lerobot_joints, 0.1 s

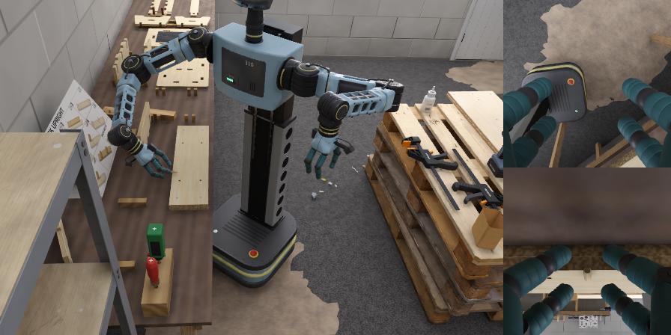R joints 63 44 -88 80 -64 75 -15, 413 -141 46, -41 51 -75, -78 -63 0, 24, tips 19 -20 131, 19 20 132, -19 20 131, -19 -20 131. L joints 91 111 -75 128 -80 103 10, 289 435 280, 0 0 -100, 99 -14 0, 54, tips 19 35 131, 19 -35 131, -19 -35 131, -19 35 131. Torso joints 735. Base. Camera 1245 797 1105, -64 -42 -65, -58 82 5
{"right_j1.pos": 62.6, "right_j2.pos": 44.3, "right_j3.pos": -87.9, "right_j4.pos": 79.5, "right_j5.pos": -64.0, "right_j6.pos": 75.5, "right_j7.pos": -14.5, "right_grip.pos": 21, "right_thumb_x.pos": 18.8, "right_thumb_y.pos": -20.1, "right_thumb_z.pos": 131.1, "right_index_x.pos": 18.6, "right_index_y.pos": 20.0, "right_index_z.pos": 131.5, "right_middle_x.pos": -18.6, "right_middle_y.pos": 19.9, "right_middle_z.pos": 130.7, "right_ring_x.pos": -18.6, "right_ring_y.pos": -19.8, "right_ring_z.pos": 131.3, "left_j1.pos": 91.2, "left_j2.pos": 111.0, "left_j3.pos": -74.9, "left_j4.pos": 128.4, "left_j5.pos": -80.1, "left_j6.pos": 102.7, "left_j7.pos": 10.5, "left_grip.pos": 49, "left_thumb_x.pos": 18.6, "left_thumb_y.pos": 35.4, "left_thumb_z.pos": 131.4, "left_index_x.pos": 18.6, "left_index_y.pos": -35.1, "left_index_z.pos": 131.3, "left_middle_x.pos": -18.6, "left_middle_y.pos": -35.1, "left_middle_z.pos": 131.4, "left_ring_x.pos": -18.6, "left_ring_y.pos": 35.4, "left_ring_z.pos": 131.3, "t1.pos": 734.7, "forward.pos": 0.0, "left.pos": 0.0, "turn_left.pos": 0.0}

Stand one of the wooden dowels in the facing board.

{"right_j1.pos": 66.8, "right_j2.pos": 46.3, "right_j3.pos": -91.8, "right_j4.pos": 89.1, "right_j5.pos": -75.5, "right_j6.pos": 70.5, "right_j7.pos": -3.4, "right_grip.pos": 21, "right_thumb_x.pos": 18.8, "right_thumb_y.pos": -20.3, "right_thumb_z.pos": 131.1, "right_index_x.pos": 18.6, "right_index_y.pos": 20.2, "right_index_z.pos": 131.1, "right_middle_x.pos": -18.6, "right_middle_y.pos": 20.3, "right_middle_z.pos": 131.5, "right_ring_x.pos": -18.6, "right_ring_y.pos": -20.2, "right_ring_z.pos": 131.3, "left_j1.pos": 91.2, "left_j2.pos": 111.0, "left_j3.pos": -74.9, "left_j4.pos": 128.4, "left_j5.pos": -80.1, "left_j6.pos": 102.7, "left_j7.pos": 10.5, "left_grip.pos": 49, "left_thumb_x.pos": 18.6, "left_thumb_y.pos": 35.5, "left_thumb_z.pos": 131.7, "left_index_x.pos": 18.6, "left_index_y.pos": -35.4, "left_index_z.pos": 131.3, "left_middle_x.pos": -18.6, "left_middle_y.pos": -35.8, "left_middle_z.pos": 131.6, "left_ring_x.pos": -18.6, "left_ring_y.pos": 35.7, "left_ring_z.pos": 131.3, "t1.pos": 734.7, "forward.pos": 0.0, "left.pos": -0.1, "turn_left.pos": 0.0}
